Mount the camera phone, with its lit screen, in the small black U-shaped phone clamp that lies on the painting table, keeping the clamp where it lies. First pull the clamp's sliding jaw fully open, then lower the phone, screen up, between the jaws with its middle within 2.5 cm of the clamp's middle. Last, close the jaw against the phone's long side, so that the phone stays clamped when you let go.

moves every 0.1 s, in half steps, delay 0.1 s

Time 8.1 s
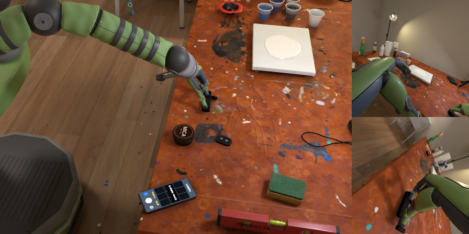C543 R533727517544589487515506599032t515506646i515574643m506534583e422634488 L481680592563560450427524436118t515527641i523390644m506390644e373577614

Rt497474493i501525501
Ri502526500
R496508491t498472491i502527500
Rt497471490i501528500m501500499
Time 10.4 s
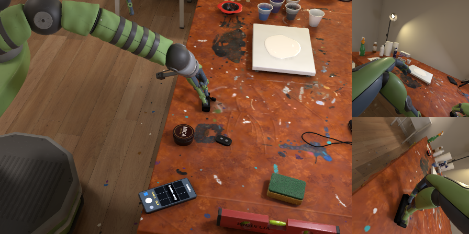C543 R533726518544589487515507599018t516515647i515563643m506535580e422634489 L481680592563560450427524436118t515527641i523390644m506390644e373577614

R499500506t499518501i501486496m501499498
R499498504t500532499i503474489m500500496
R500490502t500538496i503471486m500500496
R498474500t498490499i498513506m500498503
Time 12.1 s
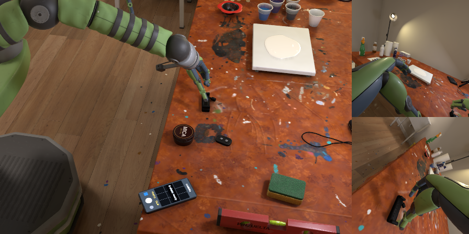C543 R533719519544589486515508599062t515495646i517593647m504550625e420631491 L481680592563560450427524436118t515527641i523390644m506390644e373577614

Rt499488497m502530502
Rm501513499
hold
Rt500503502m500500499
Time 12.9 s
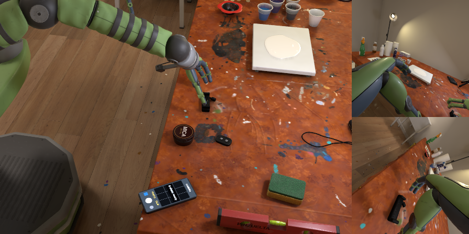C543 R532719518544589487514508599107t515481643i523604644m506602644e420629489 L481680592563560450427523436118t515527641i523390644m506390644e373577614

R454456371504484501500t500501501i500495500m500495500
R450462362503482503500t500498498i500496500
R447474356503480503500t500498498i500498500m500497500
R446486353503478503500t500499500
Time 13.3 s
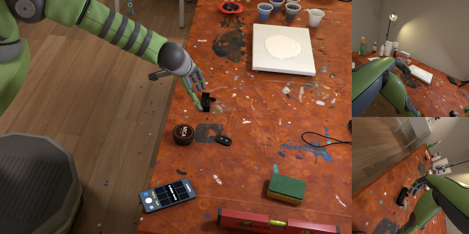C543 R525712498545589492506506600093t515485644i523594644m506594644e417617474 L481680592563560450427524436118t515527641i523390644m506390644e373577614

R446496351503476503500t500504500
R446502349505476503500t500506501
R446504349505476503500t500507502i500497500m500498500
R446504349505476503500t500502499i500499500m500499500
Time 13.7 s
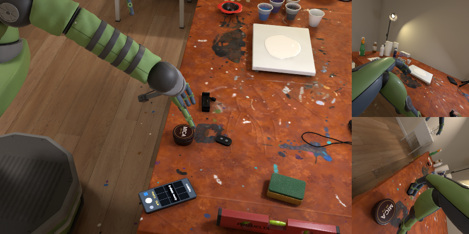C543 R518711480544590498495504600091t515487645i523593644m506593644e416613464 L481680592563560450427524436118t515527641i523390644m506390644e373577614

R446504349503474503500t500502500i500498500m500499500e496508405
R446504349503474503500t500500498i500501500m500501500
R446504349503474503500t500500498
R446504349505476503500
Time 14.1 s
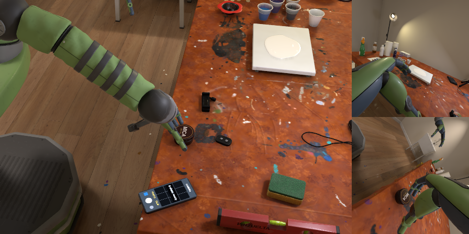C543 R509712456543590507481501598087t515490644i523591644m506592644e414614446 L481680592563560450427524436118t515527641i523390644m506390644e373577614

R446504351505476503500i500501500
R446504351505476503500
R448504360503476503500
R454504371503478503500
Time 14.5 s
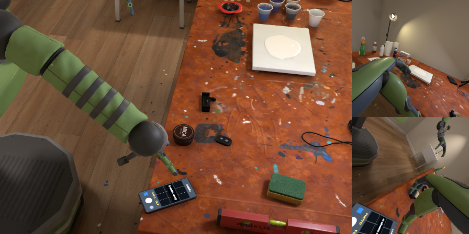C543 R502713437541590514470499595088t515489643i523592644m506593644e414617437 L481679592563560450427524436118t515527641i523390644m506390644e373577614

R464502402502484502500
R477502438
hold
R496500491500498500500
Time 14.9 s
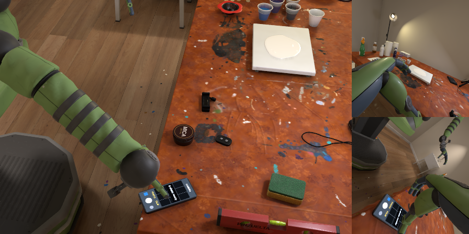C543 R496714420538591519461497592088t515489643i523592644m506593644e414622428 L481679592563560450427524436118t515527641i523390644m506390644e373577614

hold
R498498500
hold
R500504502
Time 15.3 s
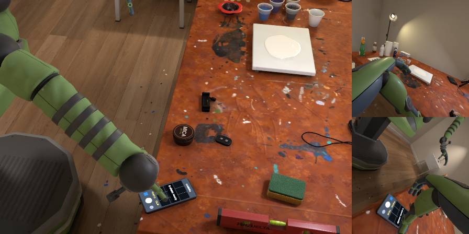C543 R495714419538591519460497592088t515489643i523592644m506593644e414623427 L481679592563560450427524436118t515527641i523390644m506390644e373577614

R505514505
R511528506
R516538510
R518544510500502500500
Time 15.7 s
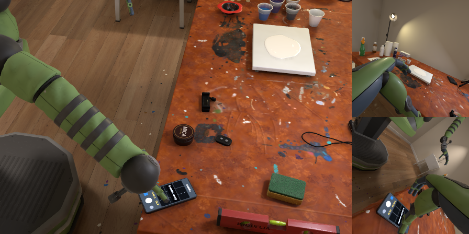C543 R496716420538591519460497592088t515489643i523592644m506593644e414624427 L481679592563560450427524436118t515527641i523390644m506390644e373577614

R520548510
R518548510
R518546510
R516540510
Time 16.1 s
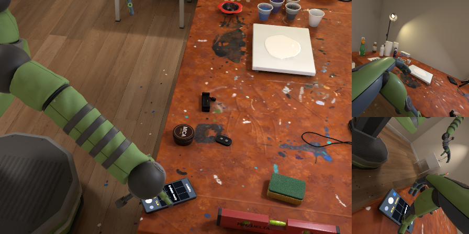C543 R500724421538591519461497592088t515489643i523592644m506593644e418632428 L481680592563560450427524436118t515527641i523390644m506390644e373577614

R514538509
R513532507
R509528506
R507520504
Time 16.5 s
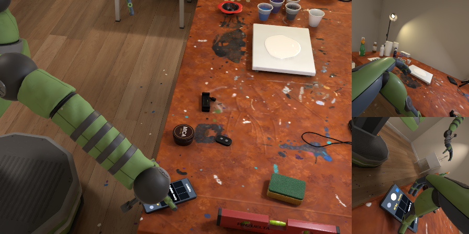C543 R502730422537591519461497592088t515489643i523592644m506593644e420636428 L481679592563560450427524436118t515527641i523390644m506390644e373577614

R503510503
hold
Rt500502500i500499500m500499500
Rt500506501i500495500m500495500
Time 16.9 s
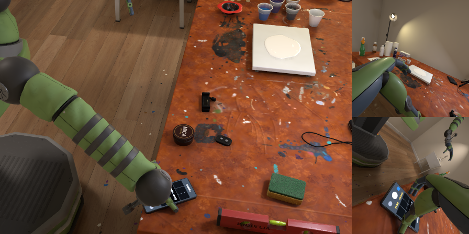C543 R502731423537591520461496592087t515490643i523592644m506592644e420638428 L481679592563560450427524436118t515527641i523390644m506390644e373577614

hold
Rt500505501i500494500m500495500
Rt499500500m500495500
Rt500499500m500495500
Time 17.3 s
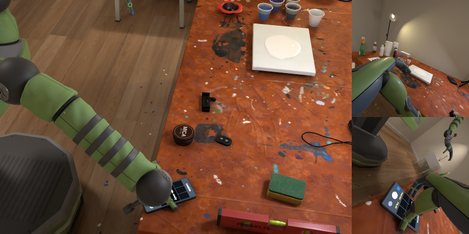C543 R502731423537591520461496592078t515496644i523590643m506587644e421638428 L481680592563560450427524436118t515527641i523390644m506390644e373577614

Ri501494501
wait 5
Rt500502501i500498500m500499500
Rt500506502i500496500m500498500
Rt500509502i500493500m500497499
Rt500505501i500495500
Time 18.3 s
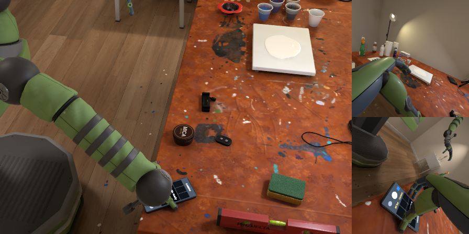C543 R503731423537591520461496592072t515498645i523589644m506581644e421638428 L481680592563560450427524436118t515527641i523390644m506390644e373577614

Rt500504501i500495500
Rt500504501i500495500m500496500
Rt500505501i500494500
R496504499498506500500t501506501i500494500
R494504501498516500500t501508502i500494500m500495499
R489504502498528500500i500494500
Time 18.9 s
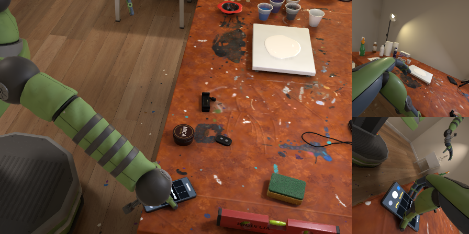C543 R503731423538591519462496592069t515499645i522586643m506581644e420638428 L481680592563560450427524436118t515527641i523390644m506390644e373577614

R485504505498538500500m500494499
R483504504498544500500
R480504506498548500500i500496500m500495499
R480504506498548500500i500498500
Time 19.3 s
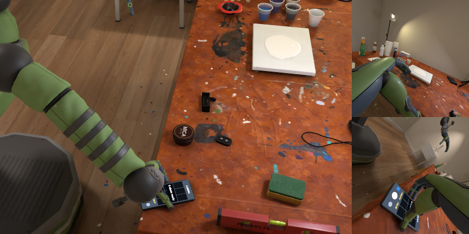C543 R501731423541591512479496598068t514499645i522583643m506580644e418631429 L481679592563560450427524436118t515527641i523390644m506390644e373577614

R480504506500548500500t502507501
R480504506500550500500
R480504508500550500500m500497500e471446504
R480502508500550500500t502506502i501500501
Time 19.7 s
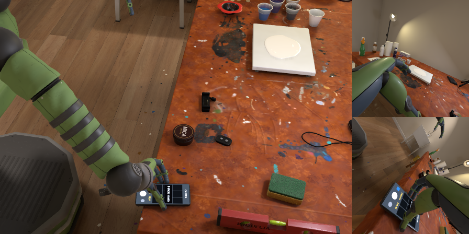C543 R499731424543590501506496600068t514498645i522583643m506580644e413619430 L481679592563560450427524436118t515527641i523390644m506390644e373577614

R478502508500548502500t502504502
R478502508500542502500t502503501i500501501m500498500
R478504508500536502500t501502500i500501500
R480504506498526500500t501507501i500499500m500498499
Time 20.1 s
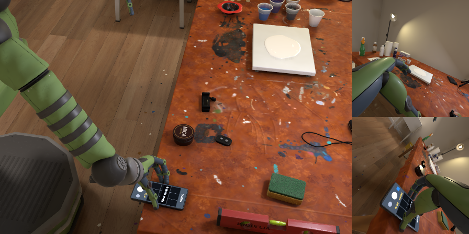C543 R496731424542591491528496596069t515497645i522584644m506580644e409613431 L481680592563560450427524436118t515527641i523390644m506390644e373577614

Rt501508502m500497499
Rt501506502
Rt501504501
Rt501503501i501499500
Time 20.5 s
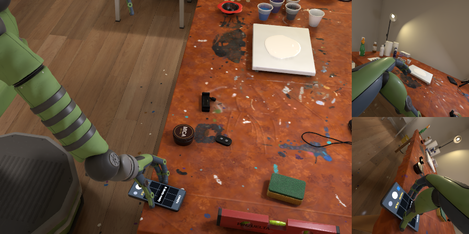C543 R495731424541590488535496594069t515499645i522584644m506581644e407611431 L481679592563560450427524436118t515527641i523390644m506390644e373577614

R496504501500500502500
Rt501504501
Rt501505501i501498500
Rt501506501
Rt500503501i500499500m500498500
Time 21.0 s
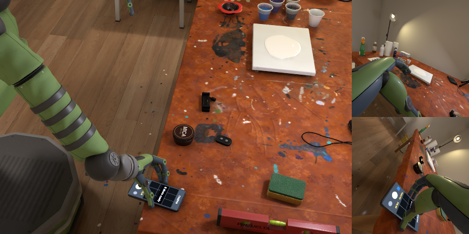C543 R495731424541590488535497594071t514497644i521585643m506581644e407611431 L481679592563560450427524436118t515527641i523390644m506390644e373577614

Rt500499500i500501500m500501500
hold
Rt500498500i500502500m500502500
R496502501t500498499i500503500m500503500
Rt500496499i500505500m500504500
Rt501494499i501508501m500508500
Ri502509501
Rt501498500i503508501
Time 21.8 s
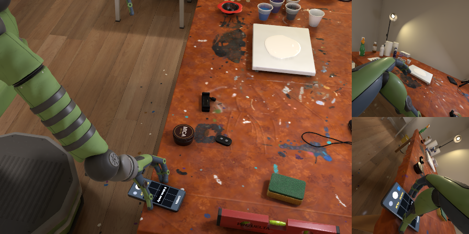C543 R495731424541590488535497594083t515491643i521590644m506589644e407611431 L481679592563560450427524436118t515527641i523390644m506390644e373577614

R498502502i503506500
Ri503505500
hold
R493494503
R487482505t500498499m500499500
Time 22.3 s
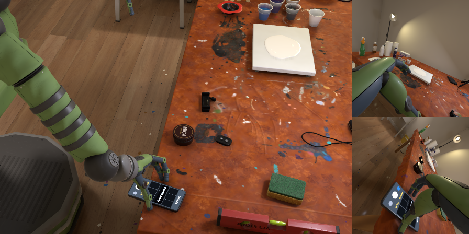C543 R495731424541590488535496594086t515491644i523594644m506590644e407611431 L481679592563560450427524436118t515527641i523390644m506390644e373577614

R476468509494496499500t500504500i500494500m500494500
R467456511488490497500t500510502i499488500m500488500
R458454515477480495500t500512502i499488500m500488500
R449462518466468495500t499512502i499488500m500488500
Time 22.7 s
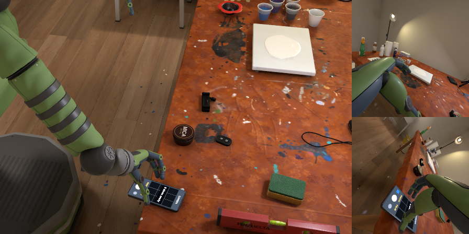C543 R491726425542589486531501595068t515500645i523585644m506579644e403605433 L481679592563560450427524436118t515527641i523390644m506390644e373577614

R442468520457460493500t499512501i500488500m500488500
R438472523451454491500t500512501i500488500m500495500
R436476523447450491500t500505501i500489500m500495500
R436480523445448490500t500503500i500495500
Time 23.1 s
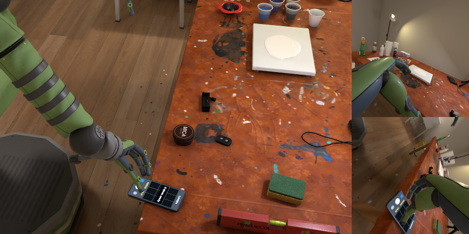C543 R484722428549584477514519597043t515513646i523572644m506570644e398598436 L481679592563560450427524436118t515527641i523390644m506390644e373577614

R439490520443448490500t500502500i500499499m500498499
R443500518443448490500t500507500i500499499m500498499
R450512514443448490500t500501500i500498500m500499500
R456524513443448490500i500499501m500500501
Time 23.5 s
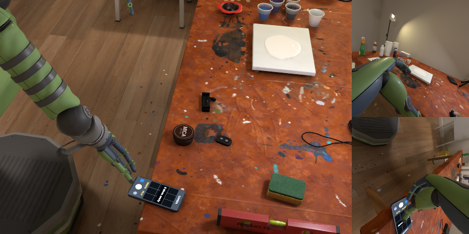C543 R476720430560573468490546588035t515517647i523568643m506567643e391591440 L481679592563560450427524436118t515527641i523390644m506390644e373577614

R459532510445448490500
R460538506445450490500
R462540504445450490500
R469540502443450490500e505530429
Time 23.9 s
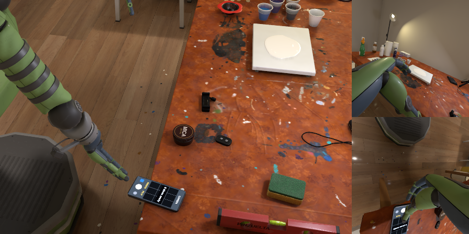C543 R471724432573560467472570566037t515515646i523567644m506567644e389590439 L481680592563560450427524436118t515527641i523390644m506390644e373577614

R477540501443448490500e517536440
R488538499443448490500
R496538499447450489500
R503536497453454490500
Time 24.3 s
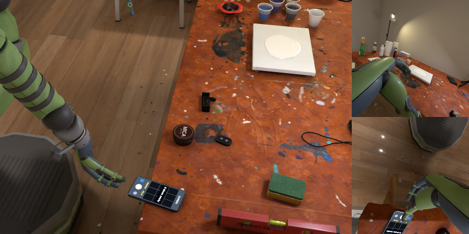C543 R468729432583547472462586534037t515515646i523567644m506567644e391595429 L481679592563560450427524436118t515527641i523390644m506390644e373577614

R503526497465466492500
R502516498477478495500
R500506500488490497500
hold
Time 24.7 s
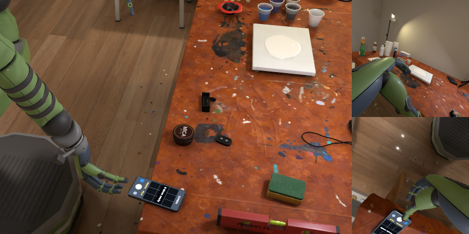C543 R469733432589540479462592510037t515515646i523567644m506567644e396600427 L481680592563560450427524436118t515527641i523390644m506390644e373577614

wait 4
R498500502
hold
hold
hold
R515498497
R532498493
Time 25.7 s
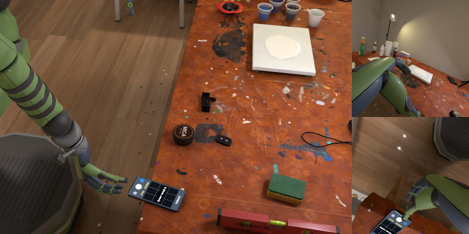C543 R469733432590539479462592509037t515515646i523567644m506567644e397601428 L481680592563560450427524436118t515527641i523390644m506390644e373577614

R552498489
R561498484t500503500i500496500m500497500
R565498483t500505500i500494500m500494500
R563498483t500505500i500494500
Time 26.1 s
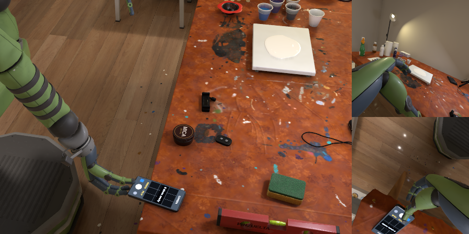C543 R475733431590539479462592509036t515516646i523567644m506566644e399602429 L481680592563560450427524436118t515527641i523390644m506390644e373577614

R554498487t500505500i500497499m500498499
R543498489t500513500i499492497m500496498
R528498494t500501500i500499500m500499500
Rt500497500i500502501
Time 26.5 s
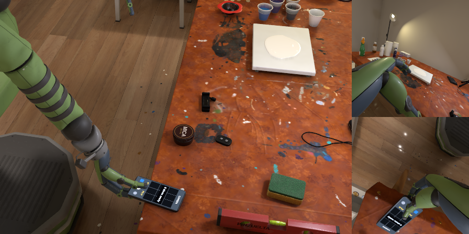C543 R484733429590539479462592509021t515524647i523559643m506561643e402603433 L481680592563560450427524436118t515527641i523390644m506390644e373577614

Rt500493500
R500498498t500503500i500498500m500498500
Ri500495500m500495500
Rm500495500
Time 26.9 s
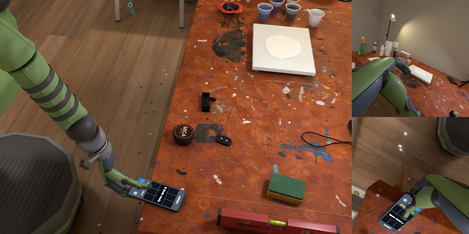C543 R486733428590539479462592509023t515522647i523560644m506560644e403604434 L481680592563560450427524436118t515527641i523390644m506390644e373577614

Rt500504500i500495500m500495500
Rt500499500i500495500m500495500
Ri500495500m500495500
Ri500495500m500495500
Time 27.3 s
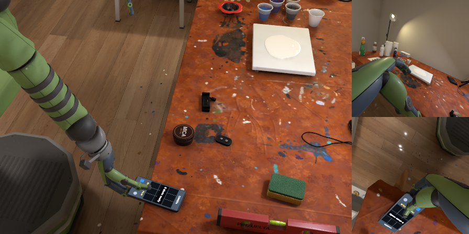C543 R486733428590539479462592509012t515526647i523553644m506554644e403604434 L481679592563560450427524436118t515527641i523390644m506390644e373577614

Ri500495500m500494500
Ri500499500
Ri500498499m500497499
Rt501515500i498491496m500495497
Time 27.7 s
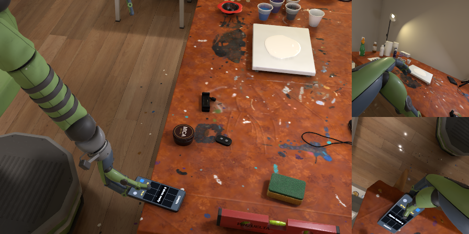C543 R485734428589540479461592509011t515524647i523550644m506550645e403604434 L481680592563560450427524436118t515527641i523390644m506390644e373577614

Rt502531497i496482491m499490494
Rt503543493i494476487m499487492
Rt503541493
Rt504541492i493475486m500485492
hold
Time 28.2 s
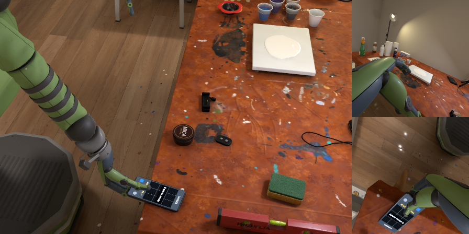C543 R485733428590539479462592509005t514529647i523549644m506549644e403604434 L481679592563560450427524436118t515527641i523390644m506390644e373577614

Rt504540493
hold
hold
hold
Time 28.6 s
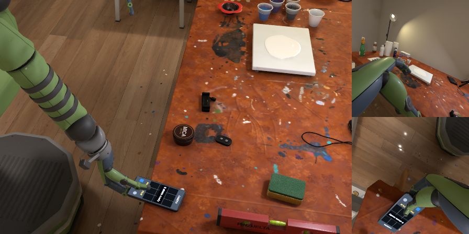C543 R485733428590539479462592509005t515529647i524548644m508549644e402604433 L481680592563560450427524436118t515527641i523390644m506390644e373577614

R500496498
R500486498
R502470502
R509448516500498500500
R515430534502496500500
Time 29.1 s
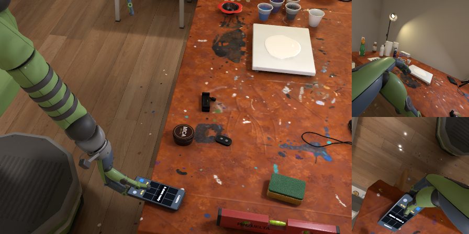C543 R485732428590539479462592509005t514530647i524548644m508550644e402603434 L481680592563560450427524436118t515527641i523390644m506390644e373577614

R523418556504494501500t506539493m497483491
R528412571506494501500
R534412587506492499500
R542416599508492500500
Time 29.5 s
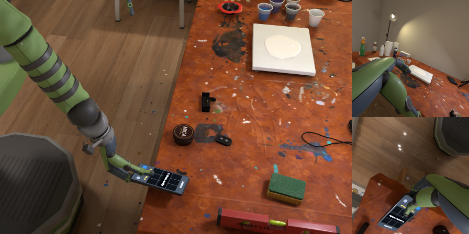C543 R488722434590541482460591509004t513530647i524548644m507551645e399595447 L481679592563560450427524436118t515527641i523390644m506390644e373577614

R546430610508490500500
R550446619510488500500
R552466628510486500500t507540493
R553480632512484503500
